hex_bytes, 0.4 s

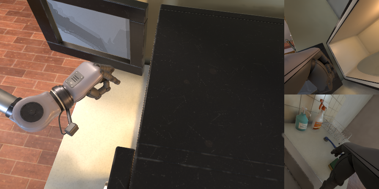R -177 437 -725, 4 100 -2, 14 -2 -99, 96, tips 15 -12 123, 26 105 124, 5 106 125, -16 106 122, -40 102 103. L -61 466 337, 61 66 45, -40 74 -54, 0, tips 21 -44 80, 20 -47 125, 5 -43 74, -11 -40 66, -27 -38 60. Base. Camera 543, 3 85 53, 100 -3 0

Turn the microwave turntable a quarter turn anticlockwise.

8008008008008008000008008008008008008008008008008008008008008008008017FD7FE808802802FFF8008008008008008008008008008008008008008008008BC85474E
